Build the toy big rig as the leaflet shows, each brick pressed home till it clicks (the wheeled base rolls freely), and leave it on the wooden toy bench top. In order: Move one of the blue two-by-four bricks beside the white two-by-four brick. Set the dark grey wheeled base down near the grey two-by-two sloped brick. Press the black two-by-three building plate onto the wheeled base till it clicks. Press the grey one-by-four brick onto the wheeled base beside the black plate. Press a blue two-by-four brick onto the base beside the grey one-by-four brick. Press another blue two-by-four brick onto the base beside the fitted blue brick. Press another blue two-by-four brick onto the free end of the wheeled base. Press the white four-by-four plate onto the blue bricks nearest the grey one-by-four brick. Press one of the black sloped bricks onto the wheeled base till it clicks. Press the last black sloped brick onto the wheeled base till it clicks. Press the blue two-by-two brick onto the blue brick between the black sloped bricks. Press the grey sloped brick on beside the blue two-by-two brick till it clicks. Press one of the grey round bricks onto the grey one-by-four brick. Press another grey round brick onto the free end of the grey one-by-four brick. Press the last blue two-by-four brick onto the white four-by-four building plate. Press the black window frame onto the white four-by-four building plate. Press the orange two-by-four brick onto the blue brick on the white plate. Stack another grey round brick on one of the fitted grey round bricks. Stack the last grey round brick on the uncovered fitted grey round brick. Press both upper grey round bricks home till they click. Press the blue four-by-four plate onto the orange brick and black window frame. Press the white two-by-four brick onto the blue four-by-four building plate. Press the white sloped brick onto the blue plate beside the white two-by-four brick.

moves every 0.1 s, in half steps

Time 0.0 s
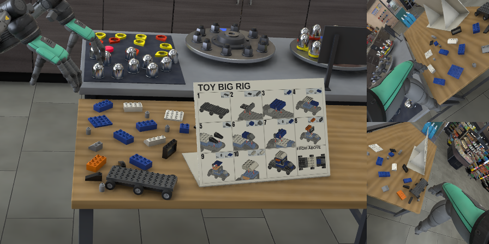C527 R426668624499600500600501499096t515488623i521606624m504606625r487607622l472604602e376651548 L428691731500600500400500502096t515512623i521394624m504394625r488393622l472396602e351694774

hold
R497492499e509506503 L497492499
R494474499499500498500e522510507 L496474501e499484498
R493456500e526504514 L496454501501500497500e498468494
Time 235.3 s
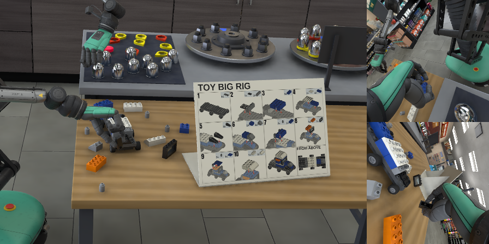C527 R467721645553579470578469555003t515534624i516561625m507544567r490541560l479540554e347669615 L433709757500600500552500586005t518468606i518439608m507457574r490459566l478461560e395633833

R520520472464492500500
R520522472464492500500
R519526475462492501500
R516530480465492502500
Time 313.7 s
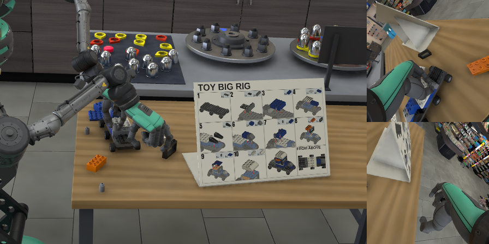C527 R490704612500600500598500478039t515510615i515584616m506543574r490541566l479539559e412674554 L463721675501600506402500519004t516466624i516441626m507455563r490457556l478458551e417635751

L498502501t501492498i501508497
Lt500497499i500503499
Lt500501500i500499500
L499502498t500501500i500499500
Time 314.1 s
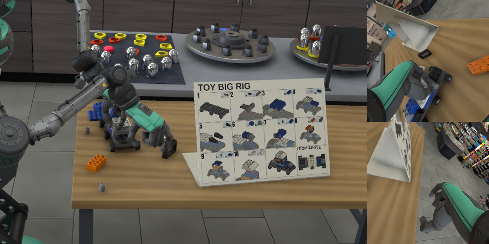C527 R491705612500600500598500478039t515510615i515584616m506543574r490541566l479539559e412674554 L463721675501600506402499519005t516467624i516440626m507455563r490457556l478458551e417635751

Lt500502500i500498500
Lt500502500i500498500
Lt501504500i500496500
Lt501502500i500497500
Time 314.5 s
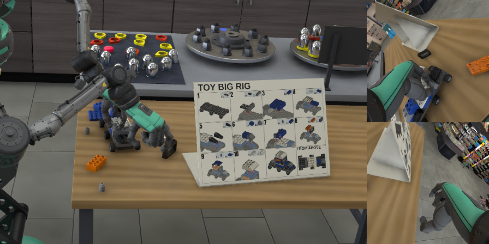C527 R491705612500600500598500478039t515510615i515584616m506543574r490541566l479539559e412674554 L463721675500600506402499519009t516470624i516437626m507455563r490457556l478458551e417635751

Lt500501500i499497500m500500502r500501501l500501501
Li499499500m500499504r500500503
Lm500501506r500501504l501502505
Lt499500500i500501500m500501504r500503505l501501504
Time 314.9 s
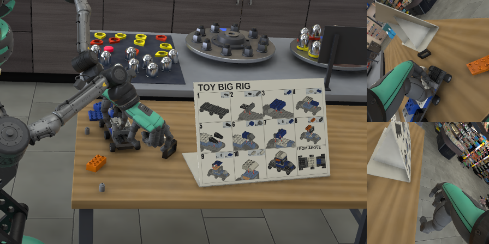C527 R491704612500600500598500478039t515510615i515584616m506543574r490541566l479539559e412674554 L463721675500600506402499519011t516471624i515435626m507455566r490457559l478459552e417635751

Lm500501506r500502506l501501506
Li500501499m500501505r500500503l500501504
Lm500500505r500499503l500501504
L500498500500498500500r500500502l500500502
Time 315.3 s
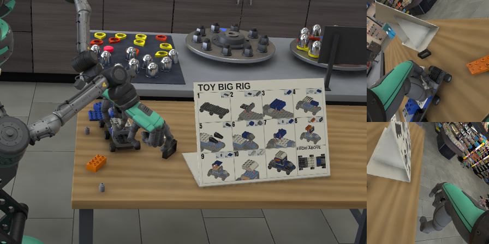C527 R491705612500600500598500478039t515510615i515584616m506543574r490541566l479539559e412674554 L463721675500600506402499519010t515471624i515436625m507457573r490459564l478461558e417635751

L498490501500490500500
L498482501497482499500t500497500i500502500e504494495
L497478499496474498500t500495500i500504500r500501501e506494494
L496476498496470498500t500495500
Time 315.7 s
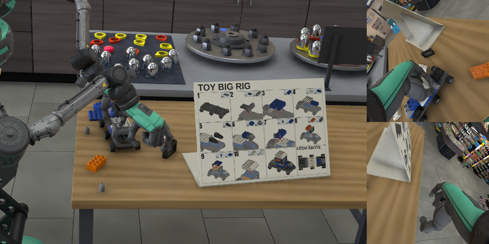C527 R491705612500600500598500478039t515510615i515584616m506543574r490541566l479539559e412674554 L462718675500600504400500507007t515469624i515437625m507456574r490459566l478461559e418634751

L495478496496468498500t500495500i501504500
L495482496496466498500t500495500i501504500
L496488498496466498500t500495500
L494492499498468497500t500495500i500504500
